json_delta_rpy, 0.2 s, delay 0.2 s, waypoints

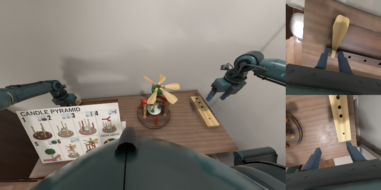R 381 -429 223, 0 -1 -100, -2 -100 1, 70. L 545 428 48, 0 -1 -100, 3 -100 1, 27. Base. Head -7 48. Camera 108 -10 605, 66 -8 -74, -12 -99 0

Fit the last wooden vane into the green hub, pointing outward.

{"right": {"position": {"x": 0.3, "y": 0.4, "z": 0.3}}, "left": {"position": {"x": 0.0, "y": 0.0, "z": -4.0}, "rotation": {"roll": 0.0, "pitch": -0.1, "yaw": 0.0}}, "base": {"forward": -0.3, "left": 0.3, "turn_left": 0.0}, "head": {"pan": -0.4, "tilt": -0.2}}
